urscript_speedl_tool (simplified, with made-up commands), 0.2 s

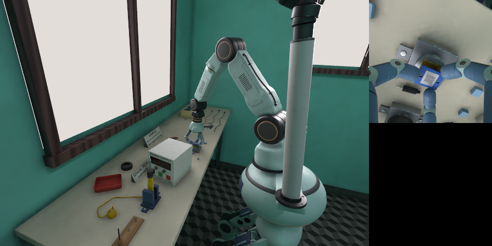R 90 520 1002, 0 100 0, -42 -1 -91, 32, tips 0 -24 131, 21 11 132, -21 11 132. Base. Camera 1343, 1 36 93, 100 -4 0

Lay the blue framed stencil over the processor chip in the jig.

speedl(in_tool([0.000, 0.000, 0.000, 0.00, 0.00, 0.00]), a=5)
rq_move(224)
set_thumb([0.000, 0.000, 0.000])
set_index([-0.003, -0.004, -0.006])
set_middle([0.000, 0.000, 0.000])
set_base([0.000, 0.000, 0.00])
